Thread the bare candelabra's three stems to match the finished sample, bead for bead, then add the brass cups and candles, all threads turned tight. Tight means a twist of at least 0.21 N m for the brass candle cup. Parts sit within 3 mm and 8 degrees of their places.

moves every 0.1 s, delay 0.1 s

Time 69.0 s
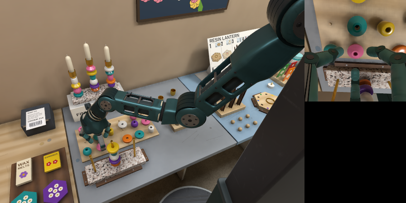C543 R451669365501600500600499498052t500466652i529517652m470517653e533606351

R500515500
R500512500
R500507500
R500503500
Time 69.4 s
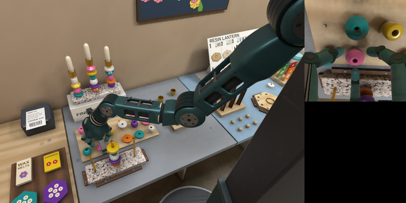C543 R451675365501600500600499498052t500466652i529517652m470517653e532605352

hold
hold
hold
Rt500505500i496497500m505497500
hold
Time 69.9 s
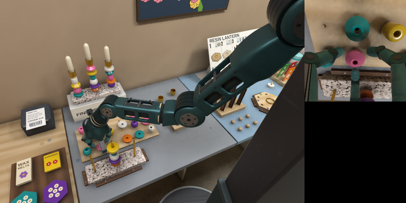C543 R451675365501600500600499498050t500467652i529517652m471517653e532605352

Rt500505500
Rt500505500i496497500m505497500
Rt500503499i496498498m505497498
Rt500511496i486492494m515492494
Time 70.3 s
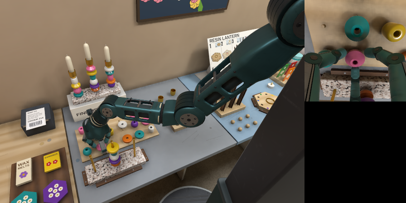C543 R451675365501600500600499498037t500473652i523513652m477513652e532605352

Rt500515494i481489491m520489490
hold
R500494500t500511495i486492494m515491493
R500484500t500511496i488493495m514492494
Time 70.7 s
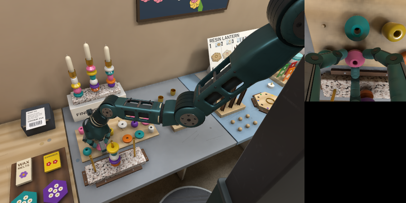C543 R451675365501600500600499498034t500474652i522512651m478513652e532605352

R501472499t500510496m513492494
R503462497500498500500
R505454494500494500500
R508449492500491499500t500512496i485491494m515491493
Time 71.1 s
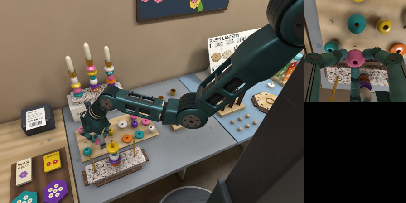C543 R453657364500600500600500503034t500474652i522513651m478513652e535606351

R511448489500488499500t500514494i484490492m517490491
R515449485500485499500i483490492m518489491
R517455483500482499500m517489491
R518464482500481499500t500513495i484490492m517490492
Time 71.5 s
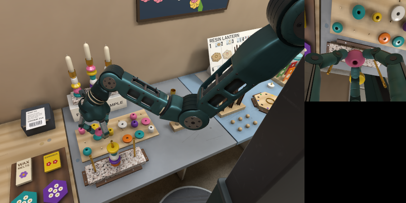C543 R458639358500600501598500522034t500475651i522512651m478513652e535607350

R519471481500480499500m516490492
R519475481499480499500
R517477482499481499500
R515480484500483499500i485491493
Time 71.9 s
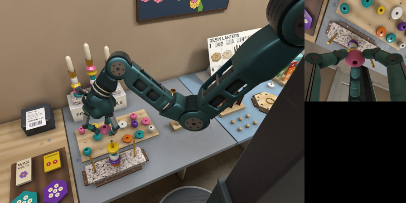C543 R466628350500600501588500548034t500475652i522512651m478513652e535607349

R513484487500487499500t500512495i485491493
R509489491499491499500i485491493m516490493
R505494495499494500500t500510496i488492494m513492494
R502497498t500508497i490494496m510493496
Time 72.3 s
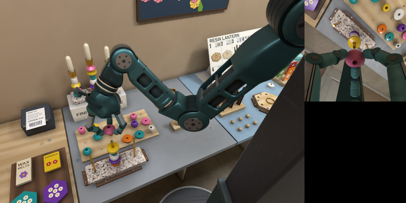C543 R470623346500600500579500561034t500474652i522513652m478513652e534606349

R500499499500500499500m510493496
Rm511493496
R500500500i490493496m511492495
R500506500
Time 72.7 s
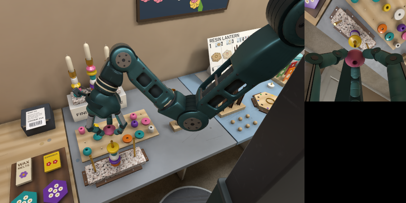C543 R469623346501600500579499561034t500474652i522513652m478513652e534606349

R500516500i490493496m510493495
R500522500i490493495m510493495
R500523500i490494495m510493495
R500519500i490493496m510493496
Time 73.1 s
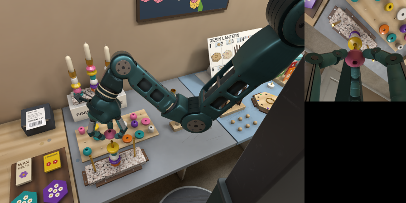C543 R469630346501600500580499561034t500474652i522513652m478513652e538608348

R501513500i490493496m510492495
R501509500i490493496m511492495
R500508500i490493495m511492495
R500512500i490493495m511492495
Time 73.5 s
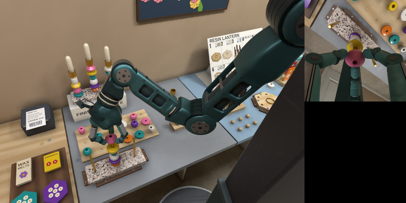C543 R469636346501600500580499561034t500474652i522513652m478513652e540609348

R500518500i490493495m510492495
R500519500i490493496m510492495
R500514500500500501500i490493496m511492495
R500508500t500509497i490493495m511492495
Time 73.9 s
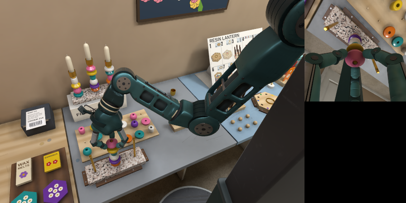C543 R469643346501600500580499561034t500474652i522513652m478513652e543610347

Ri490493495m511492495
Ri490493495m510492495
Ri490493496m510492495
Ri490493496m510492495
Rt500504499i495496498m505496498
R500499500t500499500i499500500m501500500
R500498500i501500500m499500500
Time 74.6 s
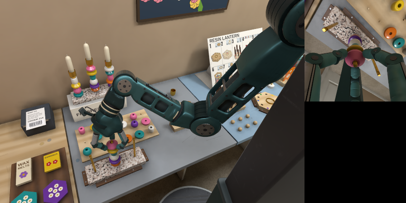C543 R469643346500600500580499561035t500474652i522513652m478513652e543610347

R500498500t500499500i501501500m499501500
R500494500t500498500i502501500m498501500
R501486501t500497500i502501500m498501500
R504480508500504500500t500494500i505503500m495503500
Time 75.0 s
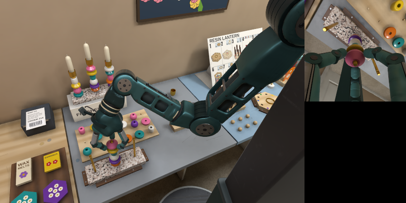C543 R470640346500600500580499561040t500471652i524514652m475514652e542610348

R509478518500510500500
R514486527500515499500i504502500
R517502533500518499500m498501500
R518515535500519500500
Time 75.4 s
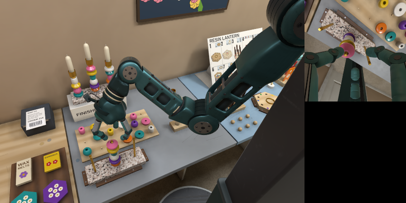C543 R475635356501600500590499544050t500466652i529517652m471517652e545611350

R518521535500519500500
R518527534501519500500
R517536532501518500500
R516543530501517500500i501500500
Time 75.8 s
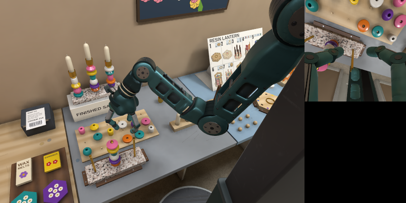C543 R482644368501600500598500521051t500466652i529517652m471517652e556614350

R515545529501516500500
R514543526500515500500
R512539524500513500500
R509532518501510500500
